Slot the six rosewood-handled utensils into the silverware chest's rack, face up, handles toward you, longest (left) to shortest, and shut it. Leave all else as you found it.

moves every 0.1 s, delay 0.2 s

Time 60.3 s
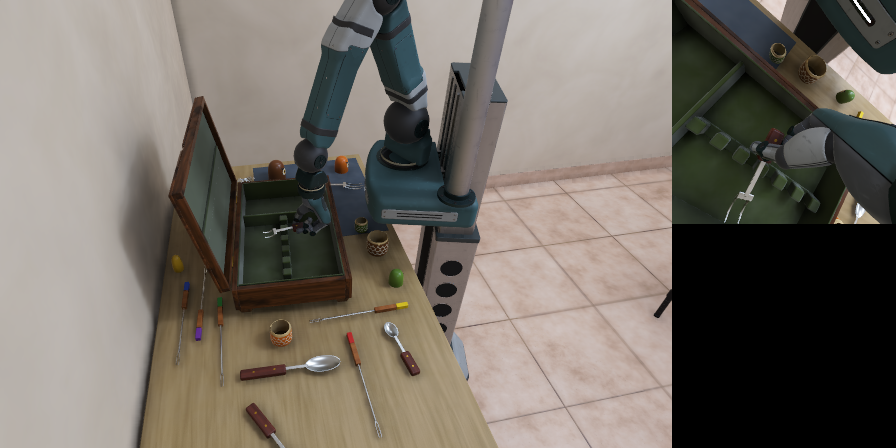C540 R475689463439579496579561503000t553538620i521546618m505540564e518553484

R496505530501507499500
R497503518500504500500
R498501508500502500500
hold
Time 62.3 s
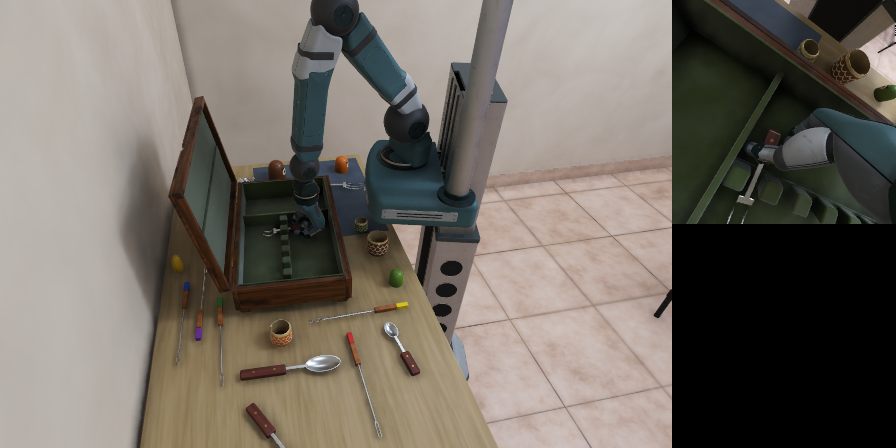C540 R471708481440580505579560493000t559529619i520543617m505540564e497562484

Rt507500497
R500500501t507504496
Rt508507495
hold
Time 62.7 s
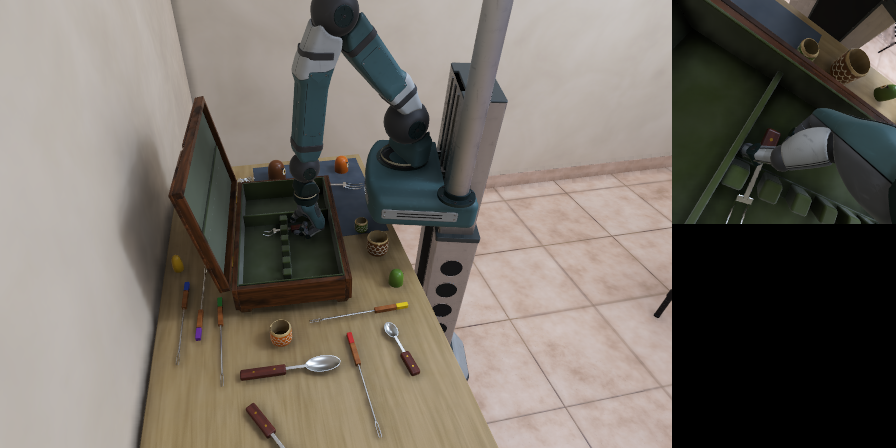C540 R471708480440580505579560493001t562526618i520543617m505540564e497562484

hold
R501484500t513505492
R502468496t513504492
R506460487500503500500t513501492
R509460477500508500500t512500492
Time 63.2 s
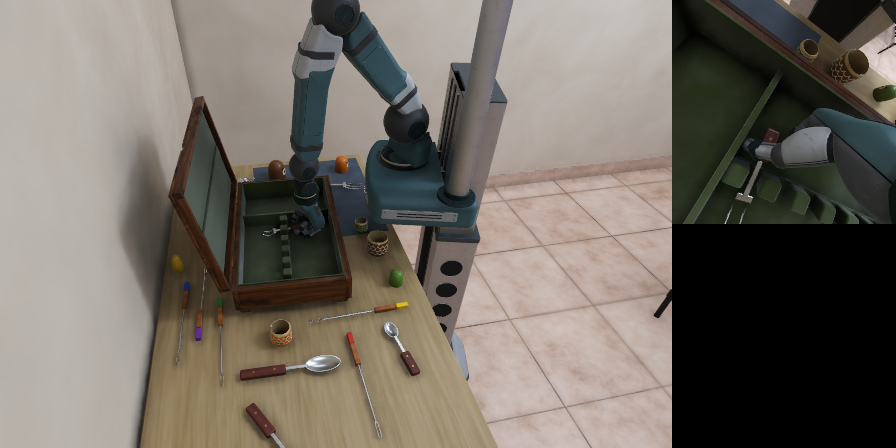C540 R471705480440580505580560493000t565533616i520543617m505540564e500561484

R513466464500514500500t504500497
R518472454499519500500t499500501
R523479448499520501500t496499503
R526484446499520501500
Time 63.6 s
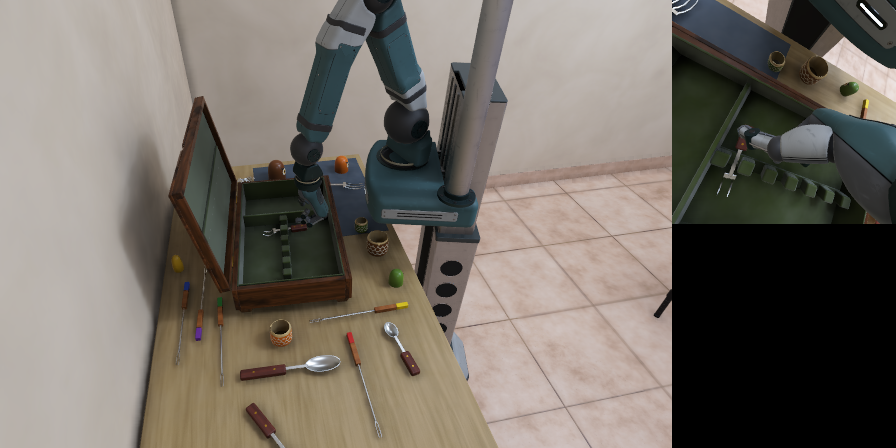C540 R475689471441580512578560484000t579535606i520543617m505540564e517552487

R528490445498518500500
R530495445498517500500
R531500445498517500500
R532504445497517500500
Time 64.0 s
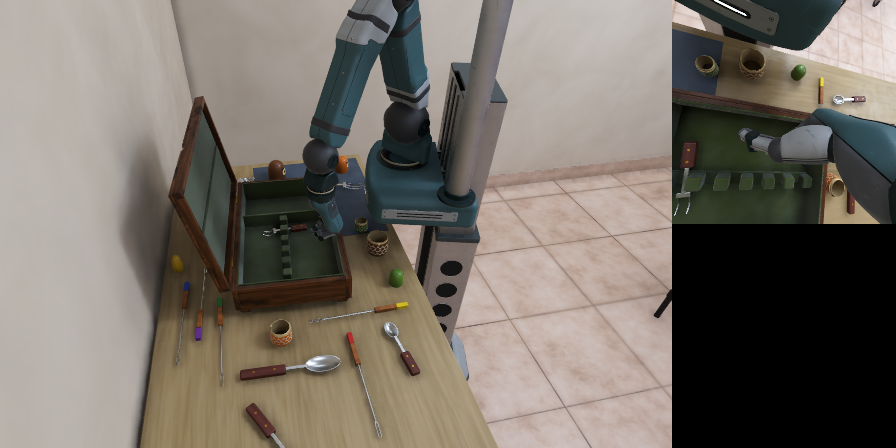C540 R485682449446580527570561462000t575534609i520543617m505540564e525551482

R533507446496517500500
R533511447496518500500
R533515448495521499500
R533518449495523499500
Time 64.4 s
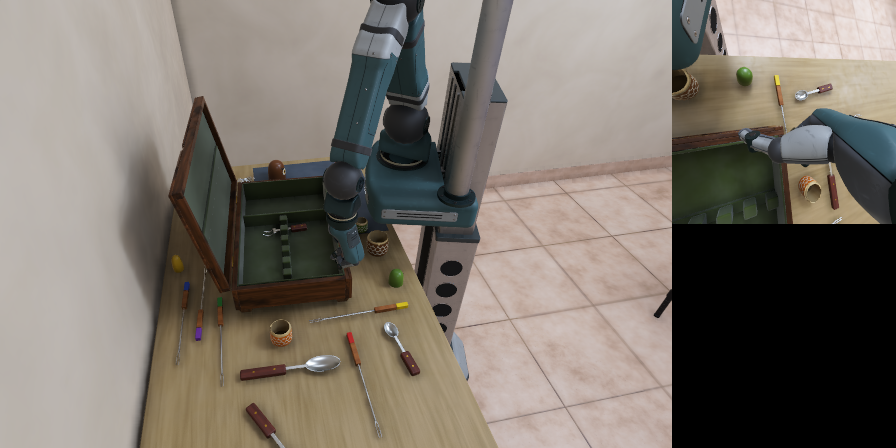C540 R498683426454581537558559444000t575534609i520543617m505540564e527555470

R533522451494525498500
R531524453493527498500
R527524460494527497500
R523522467494524497500
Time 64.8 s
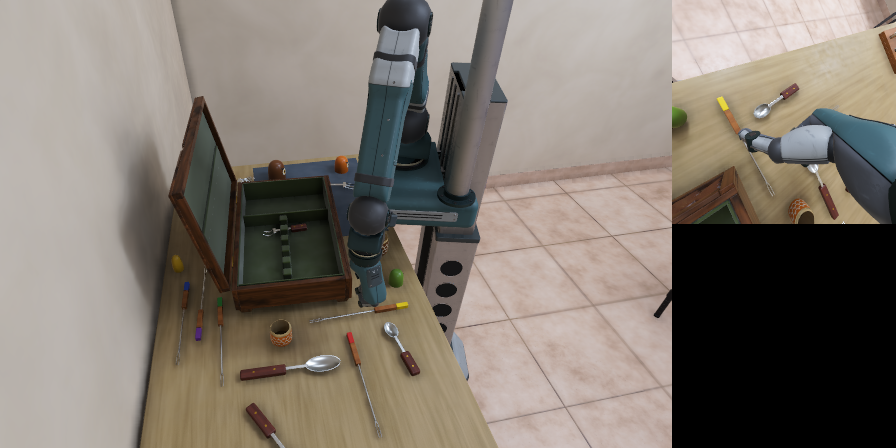C540 R512691405469584545537554424000t575534609i520543617m505540564e530562455

R516516478495517498500
R510509487497511498500
R505504494
hold
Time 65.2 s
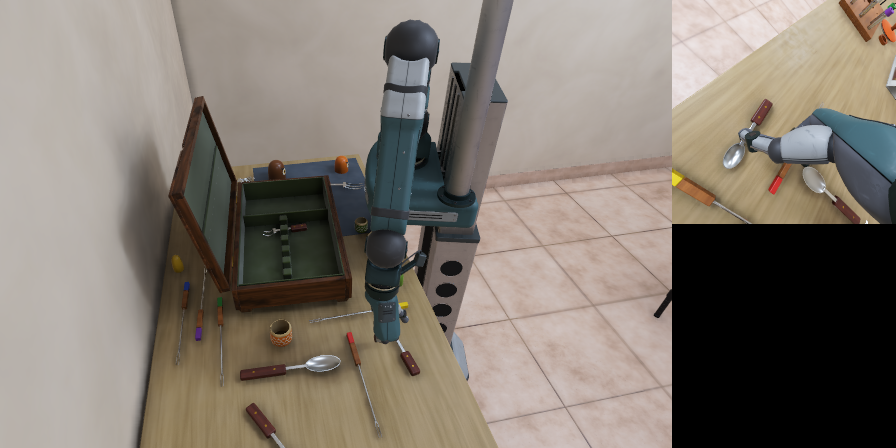C540 R522700391487588546511547413000t575534609i520543617m505540564e532570445

hold
hold
Rt494490503
Rt490500505
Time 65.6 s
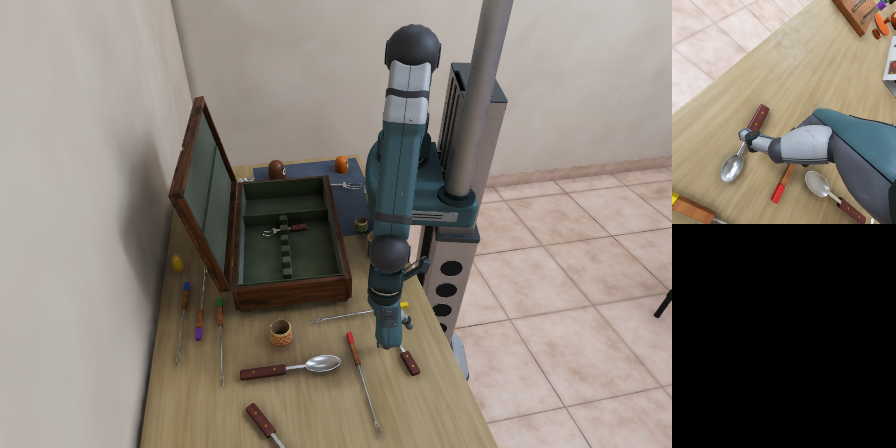C540 R523701390490589546508546412000t575534609i520543617m505540564e532571444

Rt491503504
hold
Rt498504501
hold
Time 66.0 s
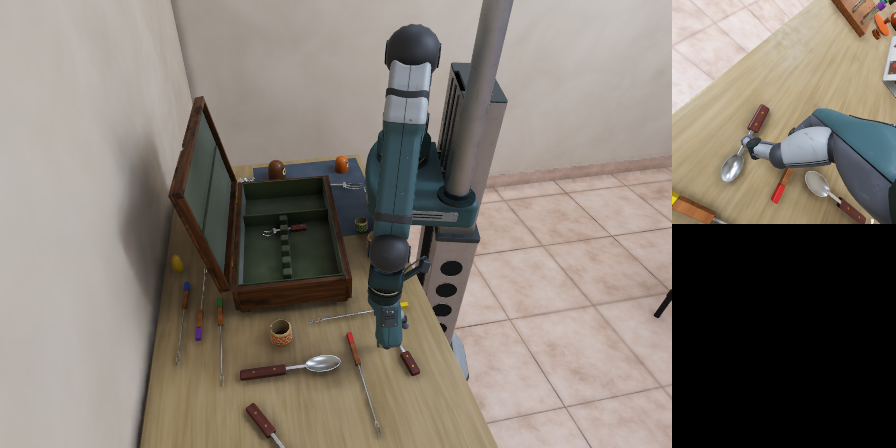C540 R523701390490589545508546412000t566533614i520543617m505540564e532571444

hold
Rt500499500
Rt500499500
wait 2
R511512491500497500500t501499500
R520524481500495500500
R521528480500495500500
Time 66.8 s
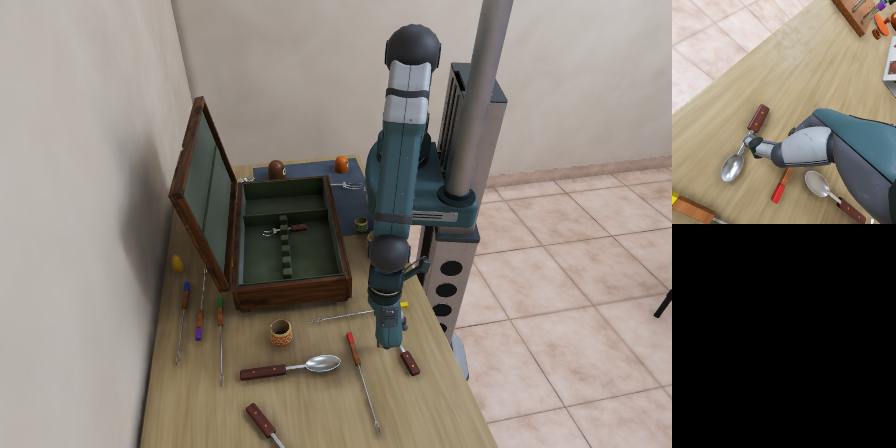C540 R524701389490589545508546412000t565535615i520543617m505540564e532571444

R516526486499496500500
R509523493499498500500
R504519497t501499500
R501511500
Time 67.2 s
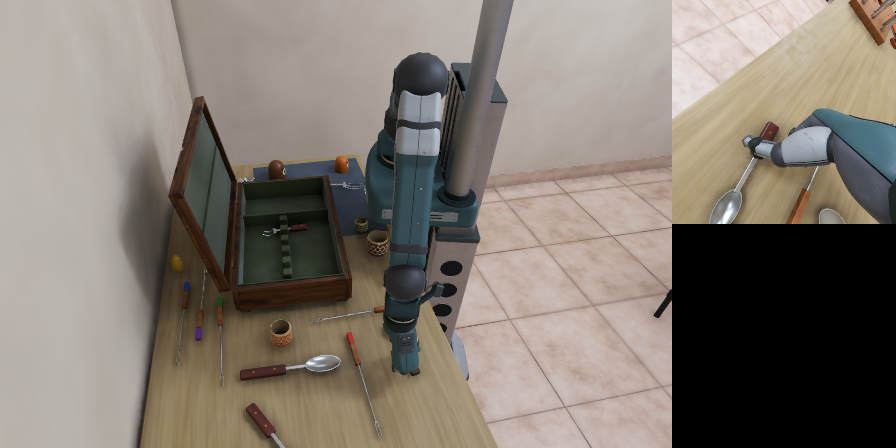C540 R531713382487589545514546413000t566534615i520543617m505540564e536580436

hold
hold
hold
R500501500t491496503
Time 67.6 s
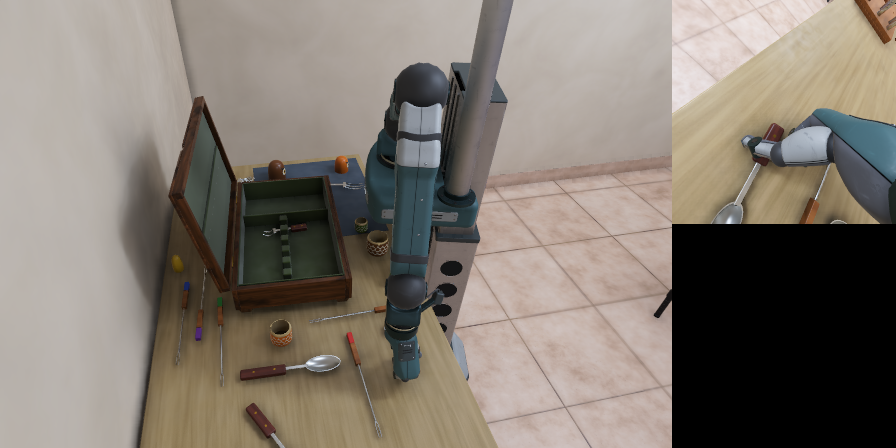C540 R532717382487589544514546412000t567533615i520542616m505540564e536584433

Rt491495504
Rt490507503
Rt490510502
Rt490511501
Rt490511501
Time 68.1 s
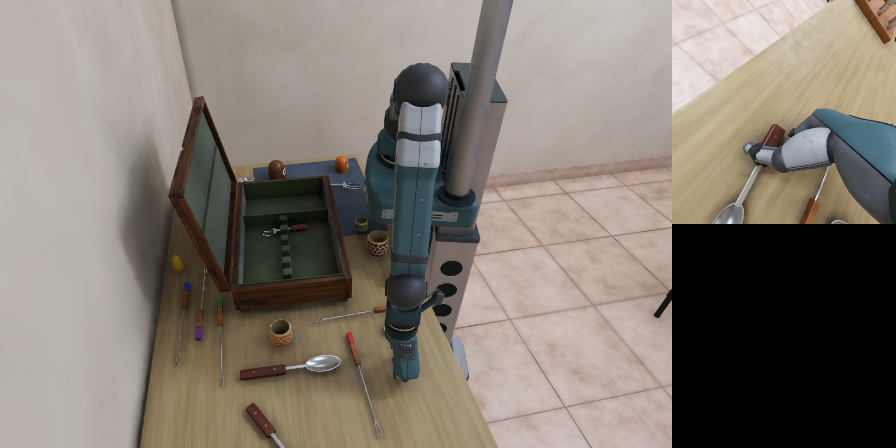C540 R532717382487589544514546412000t558531618i520541616m505540564e536584433

Rt490511501
Rt490510501
Rt493507500
Rt494507500i500499499
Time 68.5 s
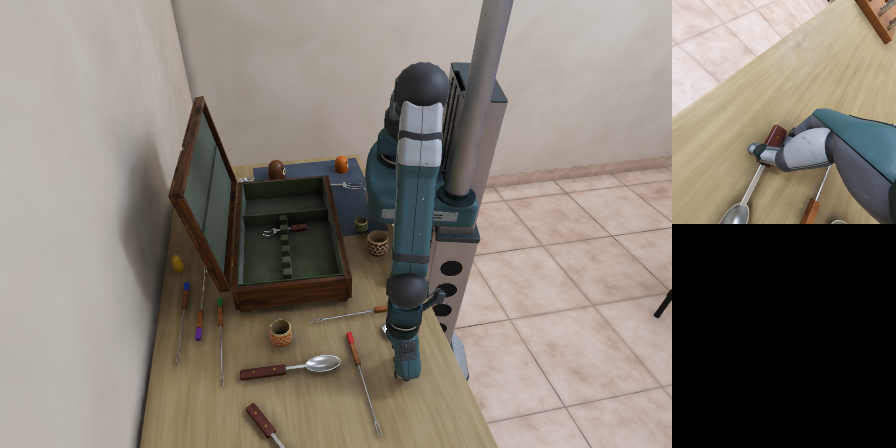C540 R532716382487588545514546413000t554534620i520543617m505540564e536584433

hold
Rt494508500
R497500500i500498500
R497491500
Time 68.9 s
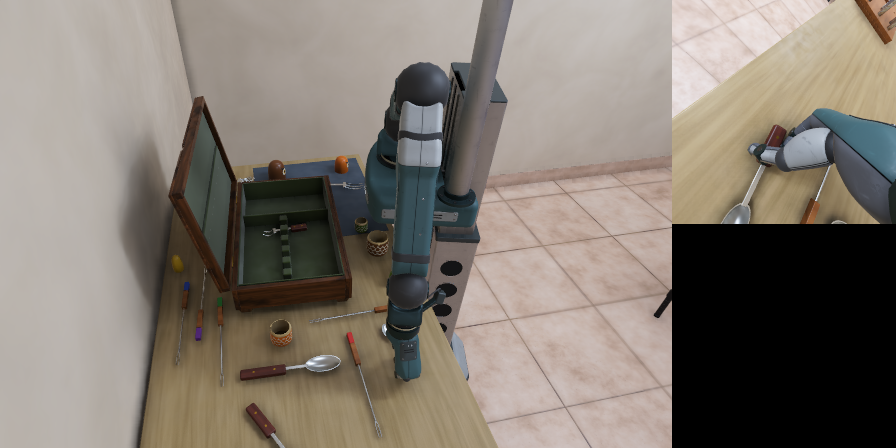C540 R532716382487588545514546413000t553534620i520543617m505540564e536584433

R497479500t496506500
R498466501t496504500i500495497
R500462501t497503500i500495497
R500475500i500495498
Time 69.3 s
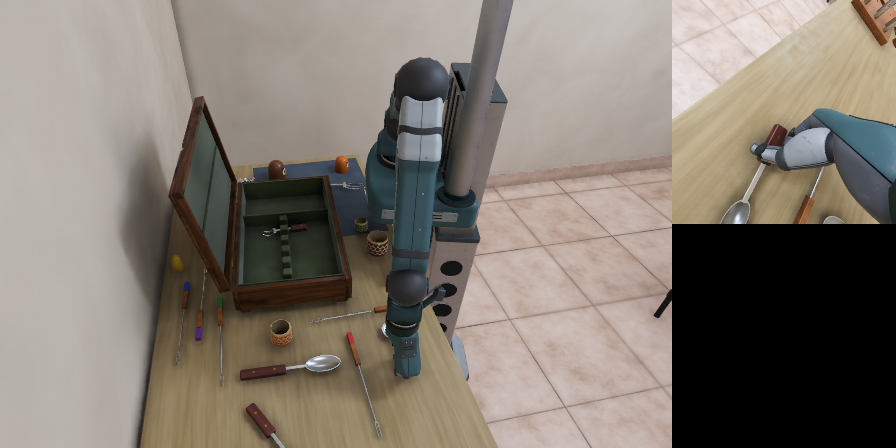C540 R532712382487589544514546412000t552536620i520545619m505540564e536581435

Rt496504500
Rt496505500
hold
R498497504501499500500
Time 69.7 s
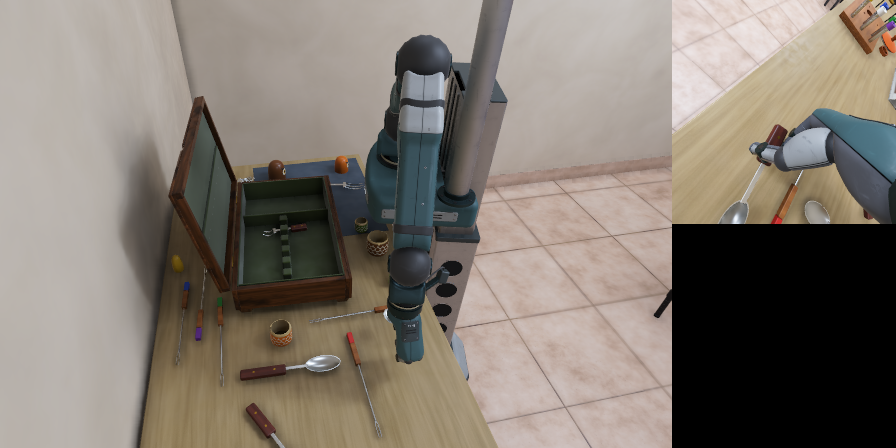C540 R532702382487589544514546412000t553536620i519544619m505540564e537574440

R488486520503496501500
R477475539506493501500
R472470549508489501500
R470472551509485501500
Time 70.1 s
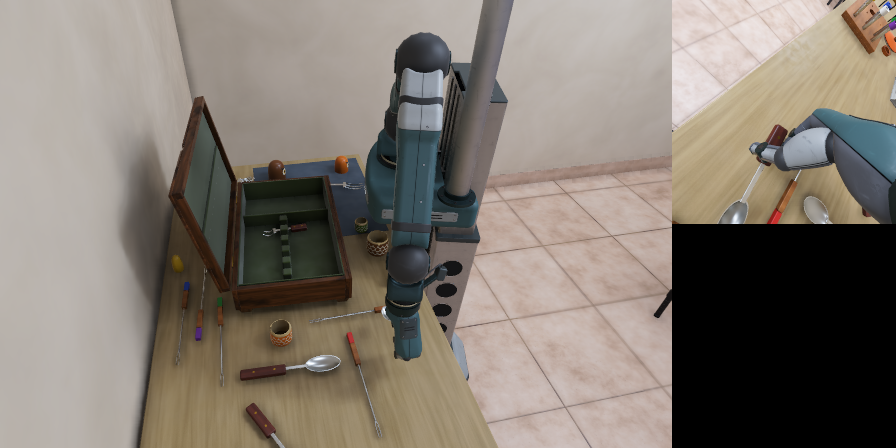C540 R530700385485588546516548414000t553536620i519544619m505540564e536572443

R468476552509481500500
R466479553509478499500
R465483554508474498500
R464487554507471497500
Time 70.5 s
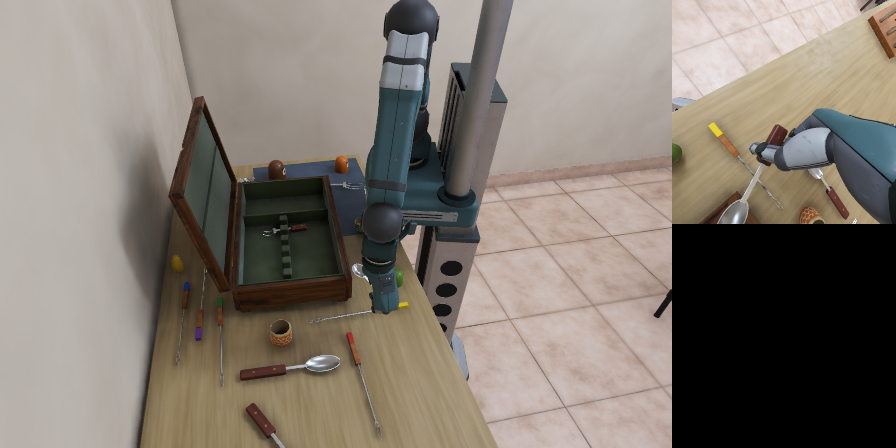C540 R517688407474582551533557425000t553536620i519544619m505540564e532561457

R464492555505470496500
R463497556504469496500
R464503556502470495500
R464508555500471496500
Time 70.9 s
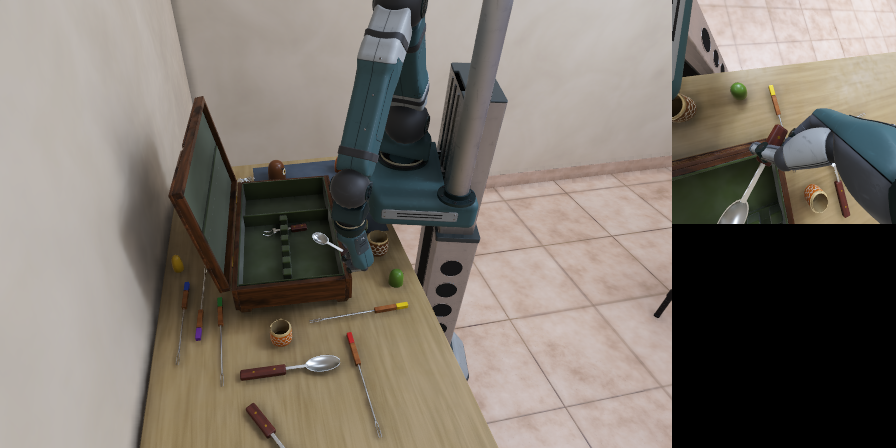C540 R501682430457579544561561449000t553536620i519544619m505540564e527555470

R466514554498473497500
R467518553497476498500
R472519546497480500500
R477517537497485501500
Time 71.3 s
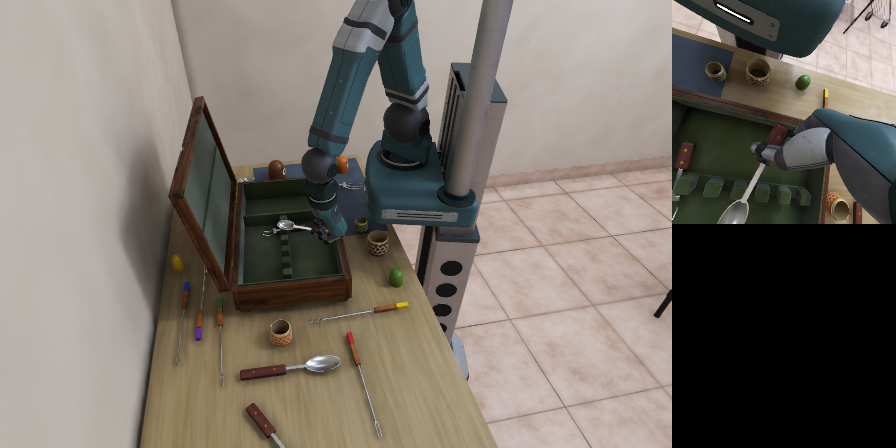C540 R484685453447582523579557479000t553536620i519544619m505540564e522553479

R485513525498490501500
R492508515499494501500
R497504505
hold
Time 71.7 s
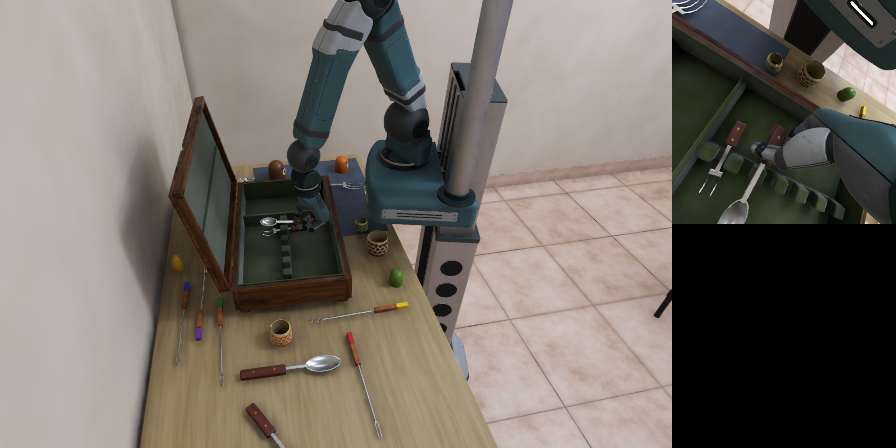C540 R474692469444582507582557496000t553536620i519544619m505540564e513554484

R500500500
hold
R500502500
R501513499
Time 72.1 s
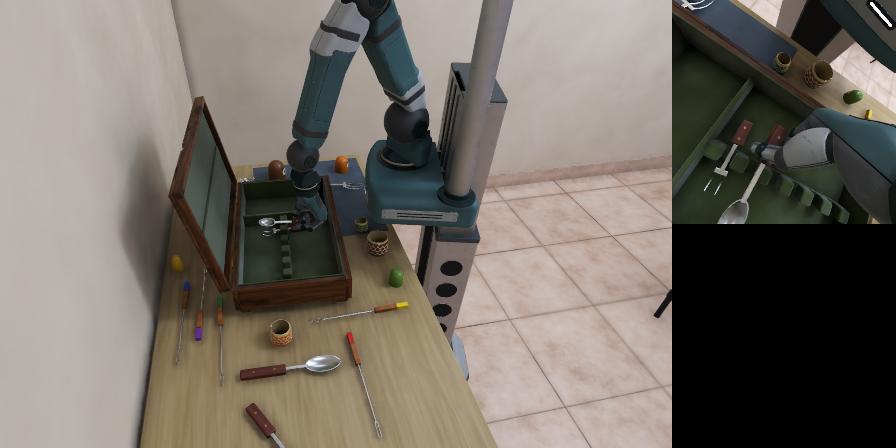C540 R473693470443582505582557497000t553536620i519544619m505540564e512554485

R501524499500499500500
R500527499
R500524500
R501520500
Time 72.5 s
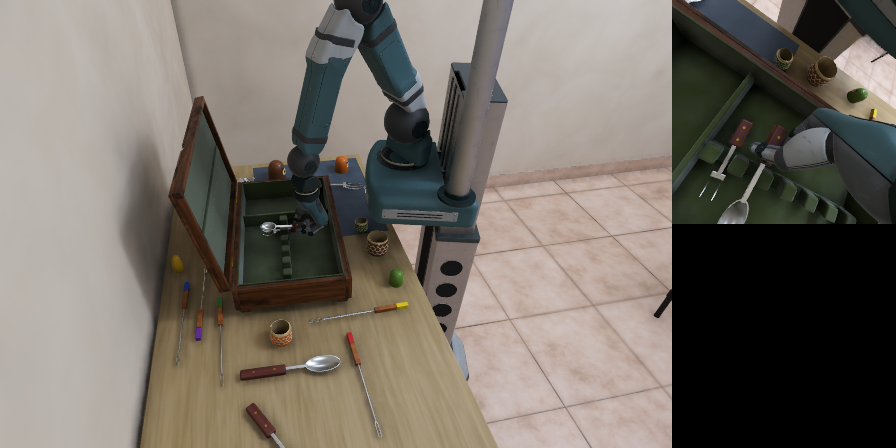C540 R474699470443582505582557498000t553536620i519544619m505540564e508557482

R501516500
R500509500
hold
Rt495505500i500499500
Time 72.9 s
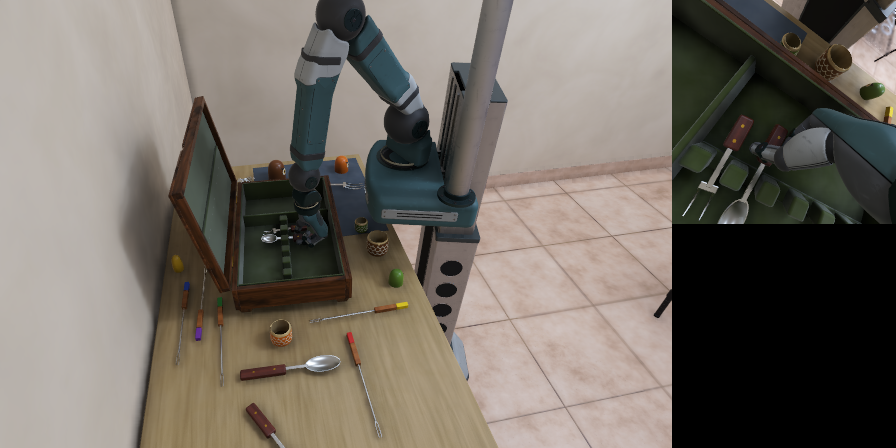C540 R474708470443582504582557498000t553536620i520543619m505540564e500563477

hold
Rt505497498i500503500
Rt504496498
hold
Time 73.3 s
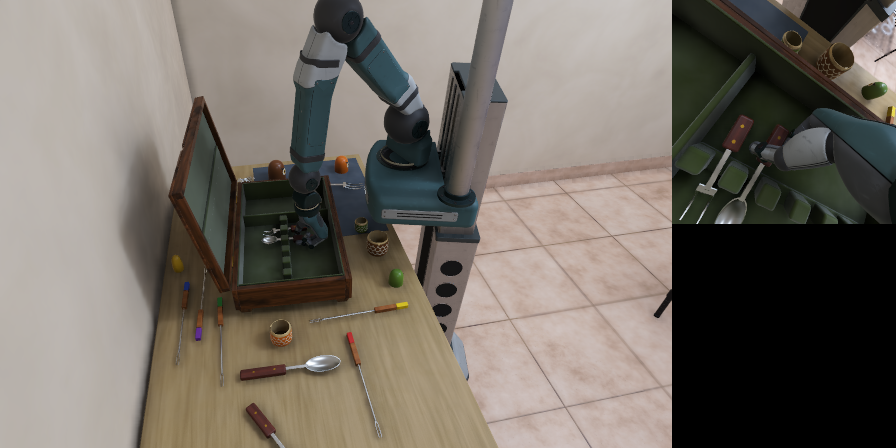C540 R474708470443582504582557498000t554536620i520541618m505540564e499564476

Rt503496499i500504501
Rt504501498i500506503
Rt504503498
hold
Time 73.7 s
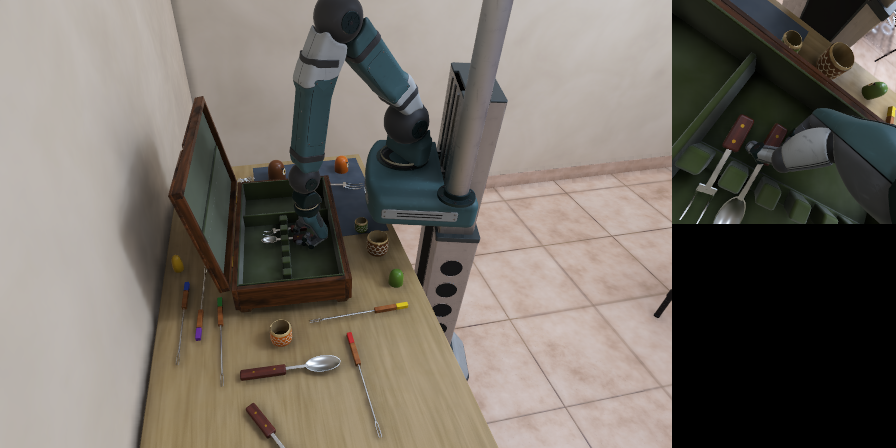C540 R474708470443582504582557498000t558532618i520541616m505540564e499564476

Rt502502499i501506503
Rt502501499
Rt502501499i501506503
Rt502501499
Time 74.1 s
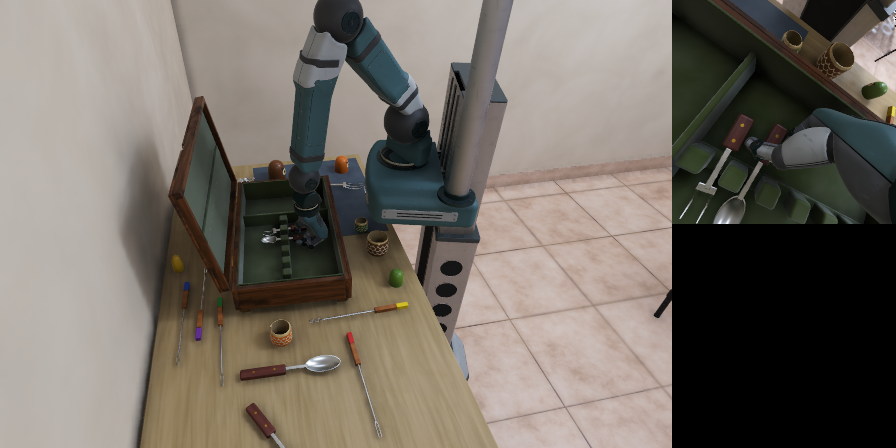C540 R474708470443582504582557498000t562535616i520542616m505540564e499564476

Rt502501499
hold
R501498501t507500497i501507505
R501484499t506500497i501508505
R500470498i501507504
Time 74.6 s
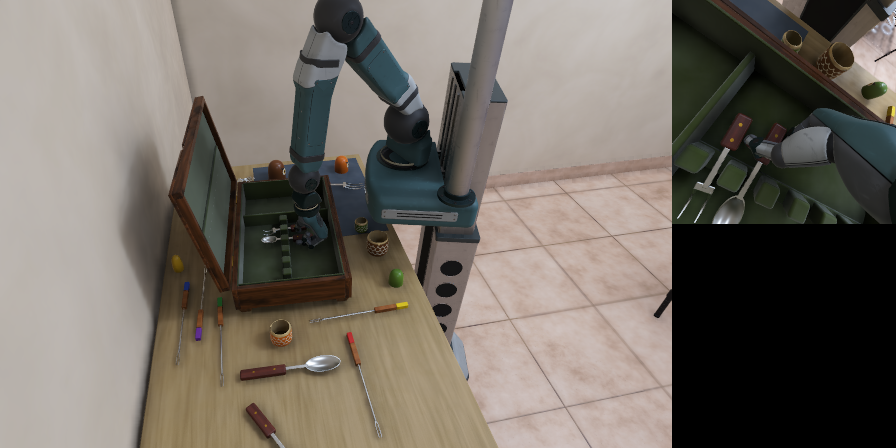C540 R474708470443582504582557498000t565536614i520542616m505540564e499564476

R497463506500505500500t499500500i500499499
R492465517500513500500t496499502i499495497
R484473533500523501500t496499503
R479480546500531501500t496500502i499496498
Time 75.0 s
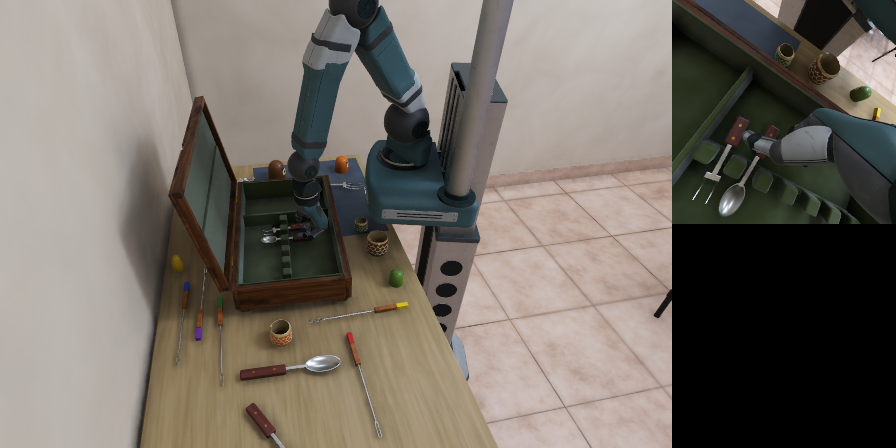C540 R473698471443582506582557496000t570536612i521549621m505540564e508557482

R476485553500535500500i500498499
R475488555500537500500t498500501
R474490555500538501500
R474492556501538501500
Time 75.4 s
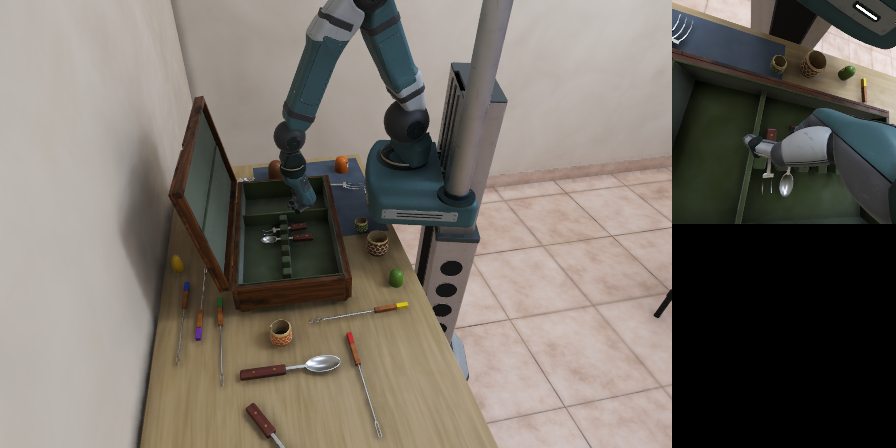C540 R466688489449581529573558464000t565535614i520543618m505540564e512553494

R472494557501538500500
R470497557501537500500
R469501556501537500500
R467504556501538500500
